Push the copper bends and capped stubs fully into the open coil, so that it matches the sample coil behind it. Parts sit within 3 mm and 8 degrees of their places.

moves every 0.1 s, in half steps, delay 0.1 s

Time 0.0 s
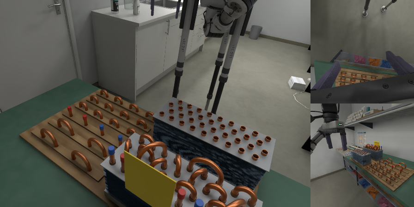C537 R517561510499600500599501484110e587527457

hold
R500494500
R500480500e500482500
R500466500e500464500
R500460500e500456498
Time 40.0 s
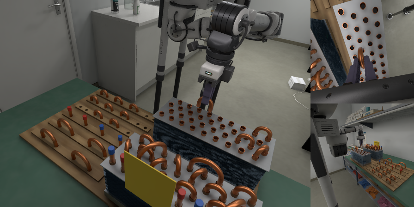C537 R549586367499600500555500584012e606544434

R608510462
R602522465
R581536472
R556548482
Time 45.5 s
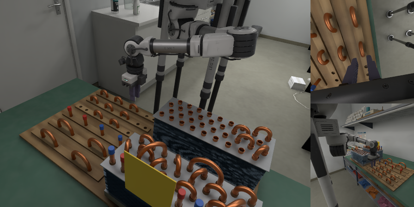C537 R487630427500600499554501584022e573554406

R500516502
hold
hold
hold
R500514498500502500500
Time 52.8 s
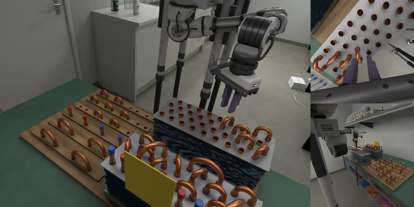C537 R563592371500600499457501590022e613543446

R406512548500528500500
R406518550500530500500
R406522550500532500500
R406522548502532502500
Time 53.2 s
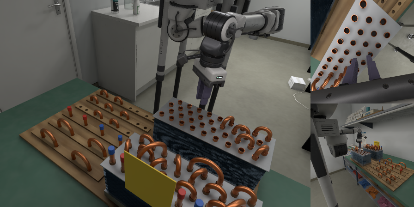C537 R541594382501600499477501597022e609542440

R406524548502530502500
R408526548500530500500
R408530548500530500500
R410534545500530502500
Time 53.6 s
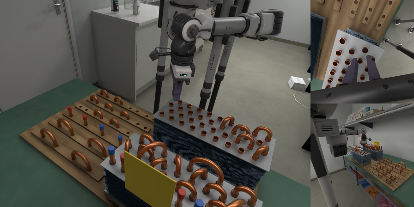C537 R522599392501600499500501600022e602543429

R412540545502532502500
R413546543500532500500
R415550543500530500500
R417554542500530502500
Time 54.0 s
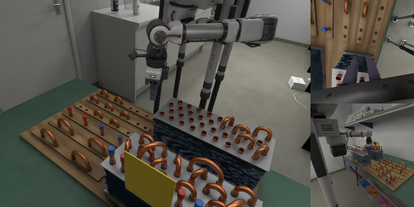C537 R503608401501600499522501597022e590546417

R419556542500530502500
R423558540500532502500
R427560537500530500500
R438558531500526500500
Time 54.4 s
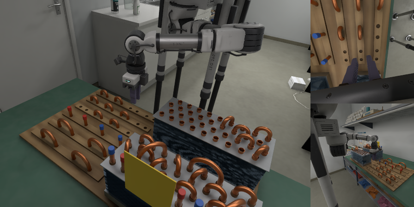C537 R486620409500600499544501590022e574552407

R455552523500520500500
R475542512500512502500
R490532503
R500516500
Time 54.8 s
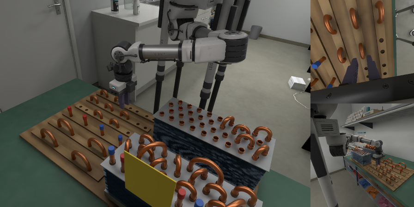C537 R478630414500600500554500584022e567556403

hold
hold
R500500500
R500504500
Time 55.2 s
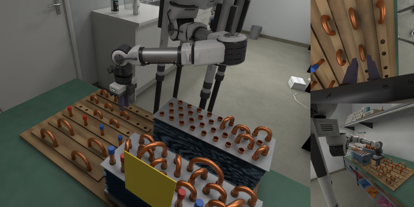C537 R478632414500600499554501584022e567557403

R500514500
R500526500
R500534500
R500534500
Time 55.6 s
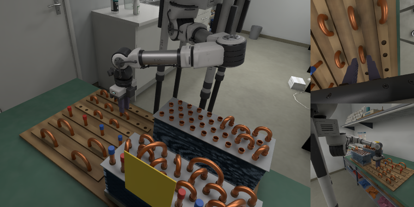C537 R478637414500600500554500584022e566559402

R500524500
R500512500
R500504500
hold
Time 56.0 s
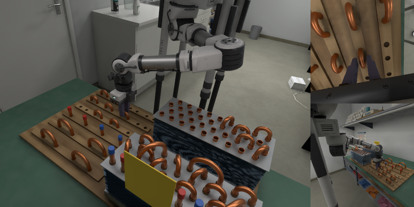C537 R478640414500600500554501584022e566561402

R500500500500502500478
hold
R500500500500500500500
hold
hold
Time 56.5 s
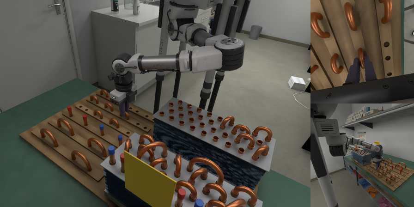C537 R478640414500600500555501584012e566561402

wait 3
R500484500
R502464498
R513442492e518478510
R526428484
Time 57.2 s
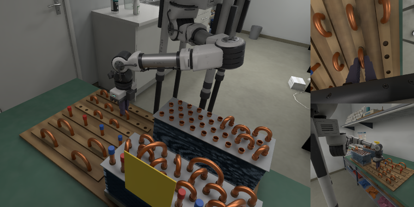C537 R478637413500600499555501584012e566559402

R540418472
R551416464
R557418461
R559420461
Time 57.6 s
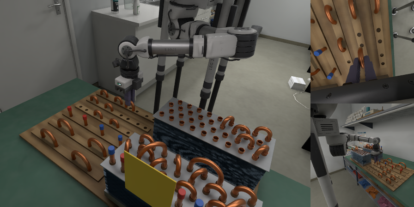C537 R486620408499600499555501584012e576552408

R561422459
R562426457
R568434454
R574442451
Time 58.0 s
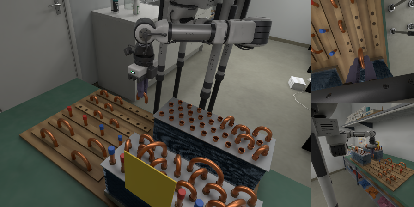C537 R499604400499600500555501584012e588545416

R579452446
R583464443
R584478441
R586488441
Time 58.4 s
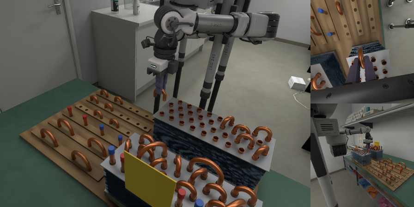C537 R515593389499600500555501584012e598544425

R588494439
R590500438
R588502439
R588504441
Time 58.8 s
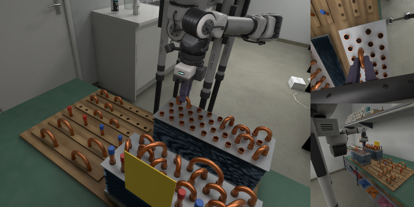C537 R534592376499600500555500584012e605546431

R586504441
R585506443
R572512451
R555518462
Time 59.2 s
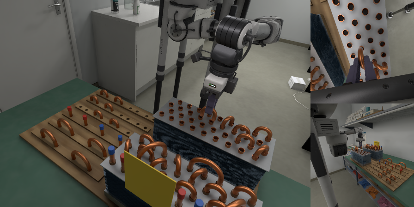C537 R552593364500600500555500584012e607549434

R531522477
R511524492
R500516500
hold
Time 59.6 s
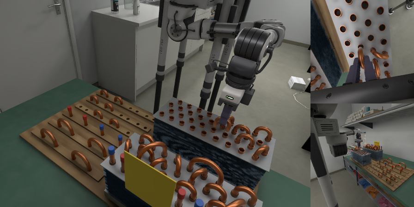C537 R560597359500600500555500584012e608551434

R500500500
hold
R500502500
R500508500
R500514500
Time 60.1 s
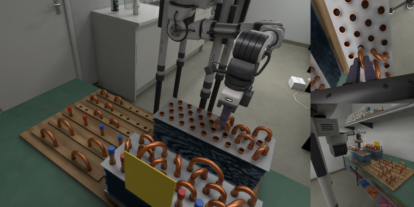C537 R560598359500600500555500584012e608552434

R500518500
R500520500
R500518500
R500514500
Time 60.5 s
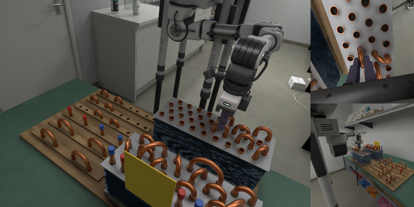C537 R560602359500600500554500584012e609553434

hold
hold
R500504500500500498510
R500502500
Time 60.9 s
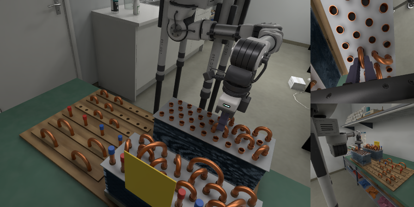C537 R560603359500600499554500584012e609554434

hold
hold
R500500500
hold
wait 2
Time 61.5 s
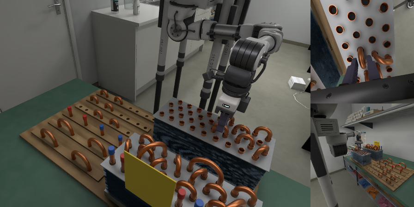C537 R560603359501600499554500584022e609554434

R500480500
R498460502
R485446506
R470444515
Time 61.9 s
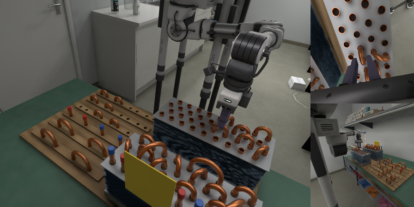C537 R559596359501600499554500584022e608550434

R439462527
R415484539
R401508545
R400518547
